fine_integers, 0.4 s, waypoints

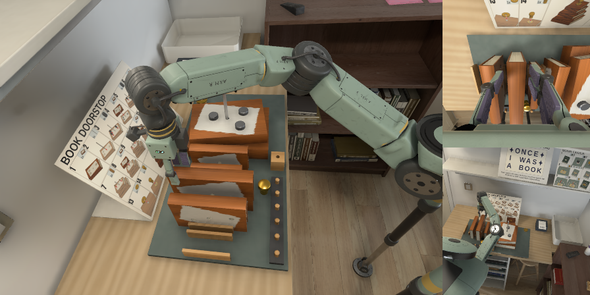R 756 250 1032, 0 0 -100, 35 -94 0, 50. Base. Camera 424 522 1570, 37 -53 -76, -88 -47 -10
75650,25012,103246,30918,5551,78,4977,0,0,0

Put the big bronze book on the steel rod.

75757,25014,99518,30929,5557,83,4979,1,-5,0
